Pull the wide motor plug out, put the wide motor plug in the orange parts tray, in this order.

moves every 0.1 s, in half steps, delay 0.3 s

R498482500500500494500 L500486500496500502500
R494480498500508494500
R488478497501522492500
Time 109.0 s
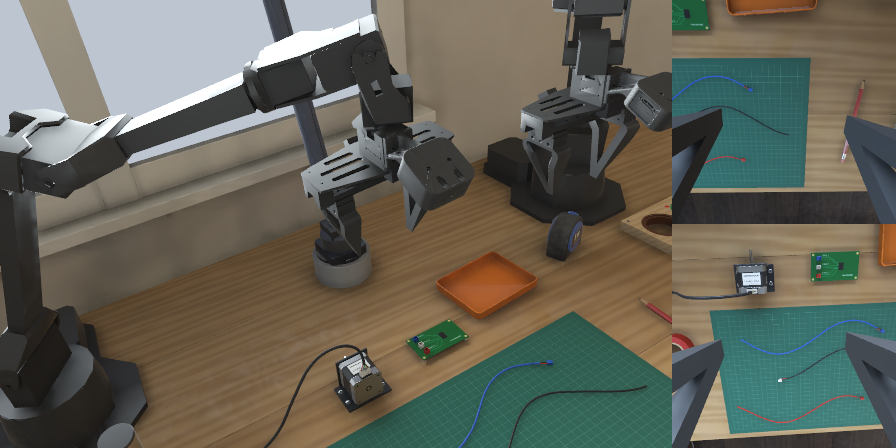C533 R504584366499600500588501547066 L562586391500600501588499547066

R477484494501548490500
R467494490501576490500
R461504489501600488500
R457520489501614488500
R459536491501620490500
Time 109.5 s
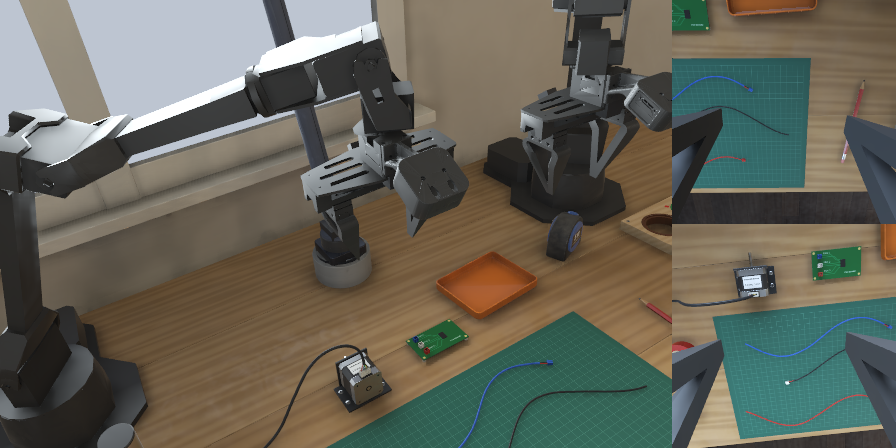C533 R504586366498600500592502538066 L562586391500600501588499547066

R463548493503622490500
R470556496503620490500
R476558498501618490500
R484568501499600492500
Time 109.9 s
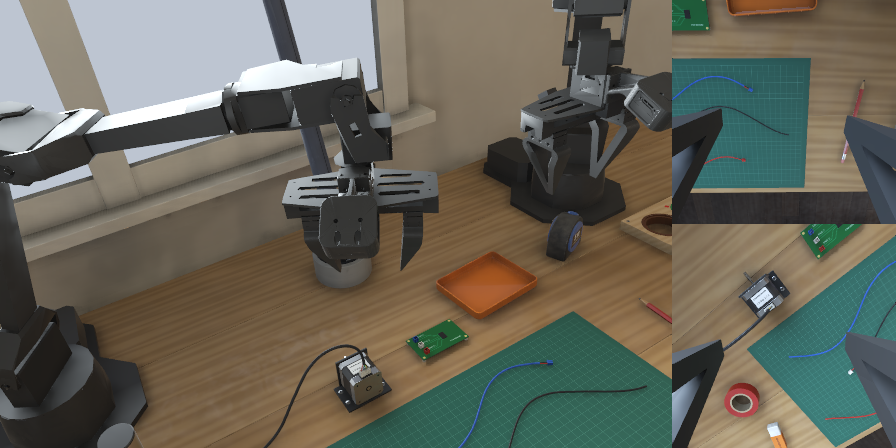C533 R498593365499600500598501480066 L562586391500600501588499547066

R490582501500578496500
R494580500500548498500
R498572502
R500560502500510500500
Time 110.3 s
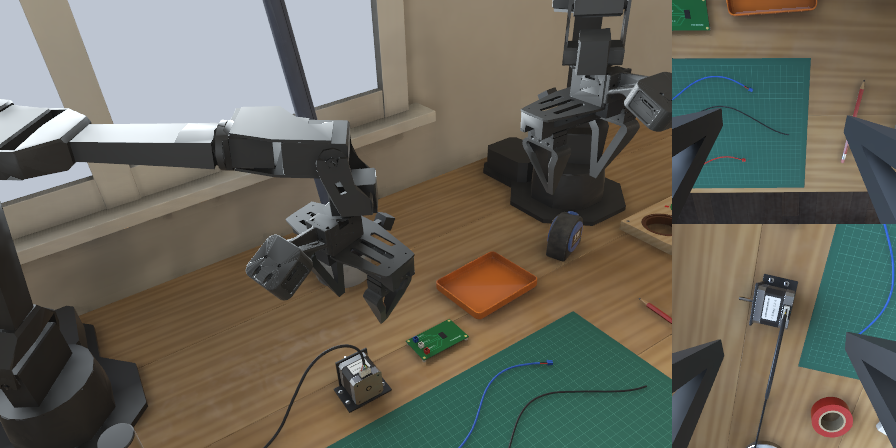C533 R494607364500600500565500424066 L562586391500600501588499547066

R500544502
R500526502
hold
hold
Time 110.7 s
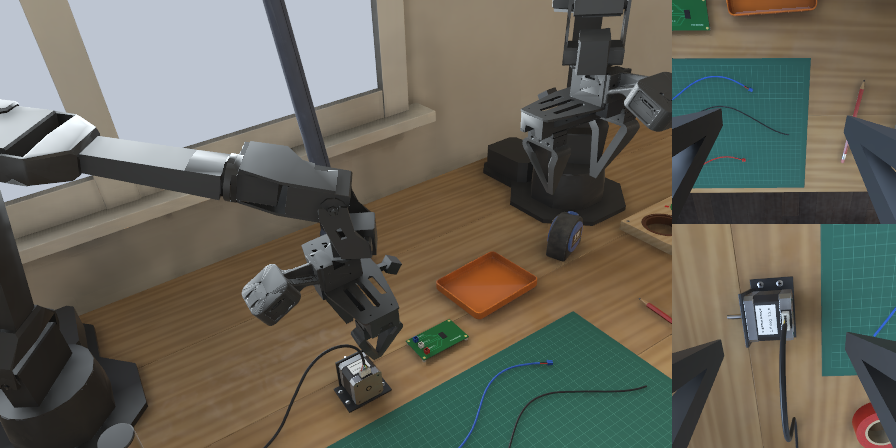C533 R494619364500600500548500412066 L562586391500600501588499547066

hold
R500500502500500498460
R500502500496498500460
R498504500490498501460
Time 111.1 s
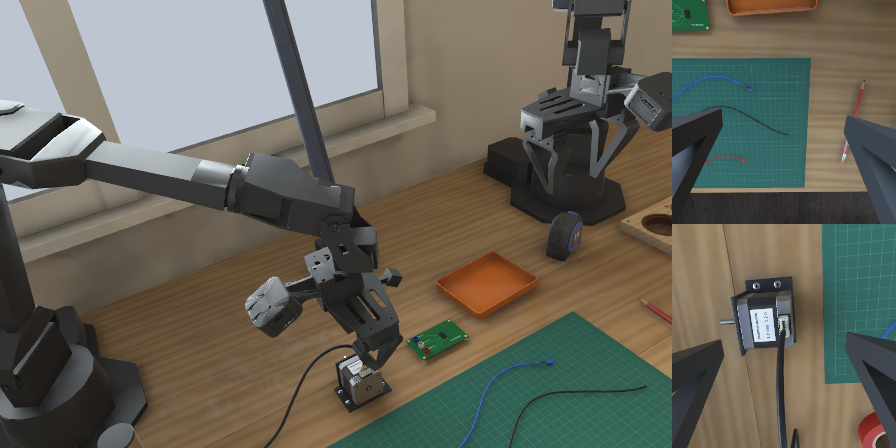C533 R494622364500600500547500412066 L562586391500600501588499547066

R500510500488496501461
R500514502486496501500
R500520504488494501500
R500524504
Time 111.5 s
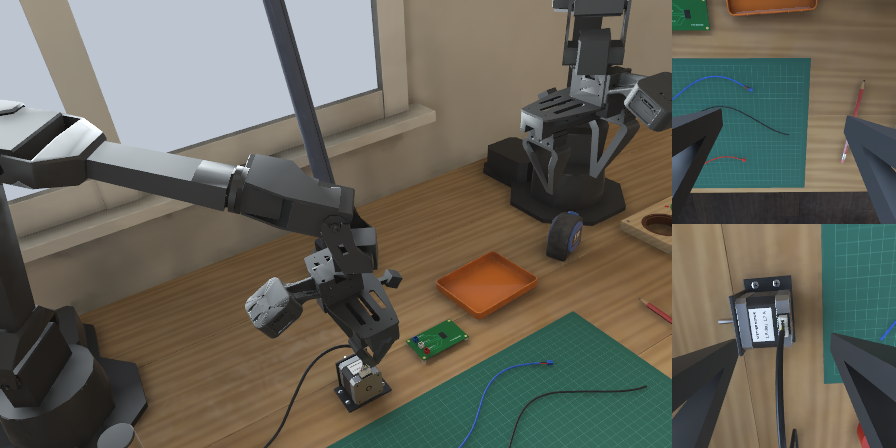C533 R494622364500600498547499412046 L562586391500600501588499547066

R500526504
R500524502
R500522500
R500518500
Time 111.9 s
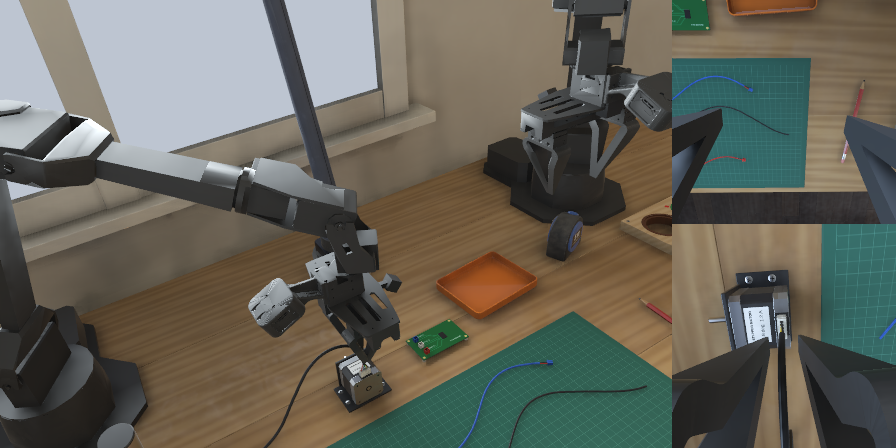C533 R493625364499600492550494413016 L562586391500600501588499547066

R502514500
R502510500
R504502500
R504494500500500496500
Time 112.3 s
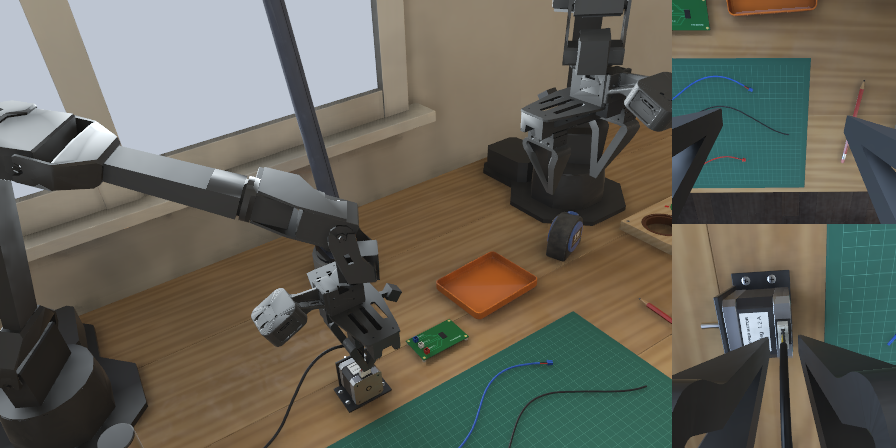C533 R493629364499600492550493414016 L562586391500600501588499547066

R504490500
hold
R504490500
hold
R504490500500500496492
